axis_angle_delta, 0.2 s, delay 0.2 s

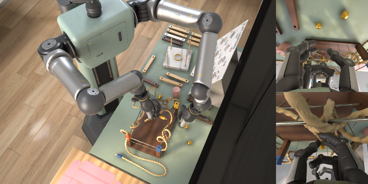R 420 65 85, 36 24 -90, -57 82 -1, 3, tips 0 -12 145, 23 1 142, 0 9 146, -23 -21 97. L 523 143 104, -28 -19 -94, 55 -83 0, 26, tips 0 23 145, 23 -25 146, 0 -21 147, -23 22 97. Base. Camera 990 -337 1442, -46 25 -85, 56 83 -6

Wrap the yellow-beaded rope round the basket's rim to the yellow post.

right position: 1.2 0.7 0.5; rotation: 0.11 -0.99 0.01 1.1; gripper: 0.0; thumb: 0.0 0.2 -0.1; index: 0.0 0.0 0.0; middle: 0.0 -0.5 -0.2; ring: 0.0 0.0 0.1
left position: -1.0 -0.8 -0.6; rotation: -0.50 0.81 -0.32 2.0; thumb: 0.0 0.1 0.0; index: 0.0 0.0 0.0; middle: 0.0 0.0 0.0; ring: 0.0 0.0 0.1
base: 0.0 0.0 0.0
